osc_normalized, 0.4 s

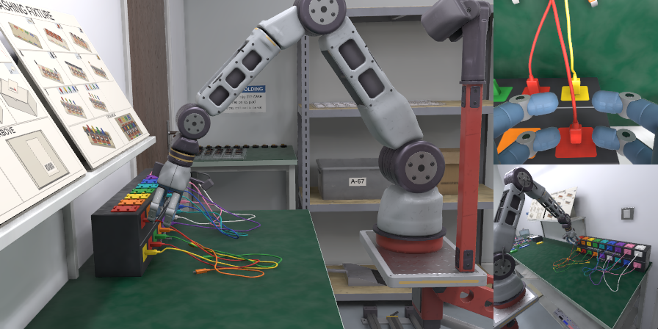R 886 71 119, 34 1 -94, 0 100 1, 29, tips 18 -22 131, 18 22 131, -18 23 130, -18 -23 130. Base. Camera 656 1373 476, 2 -99 -17, -100 -1 -2

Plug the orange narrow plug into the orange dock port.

[-0.267, 0.050, 0.016, -0.012, 0.148, 0.071, 0.56, 0.000, 0.000, 0.000, 0.000, 0.000, 0.000, 0.000, -0.007, 0.000, 0.000, 0.000, 0.000, 0.000, 0.000, 0.000]
